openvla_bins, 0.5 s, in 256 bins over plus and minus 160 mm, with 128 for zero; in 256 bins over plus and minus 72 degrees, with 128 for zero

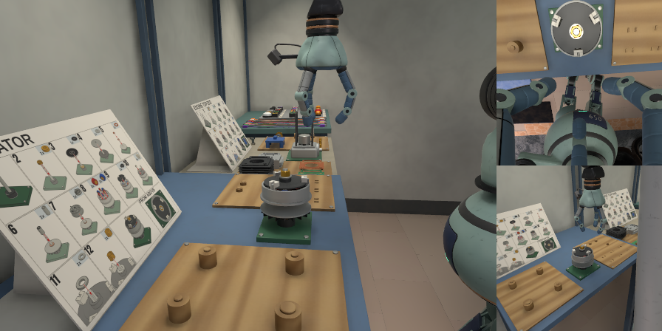R 141 -98 696, 3 96 28, 71 -22 67, 60, tips 0 -38 147, 33 19 147, -33 19 147. Base. Camera 342, -4 -96 -27

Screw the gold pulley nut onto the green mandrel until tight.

done
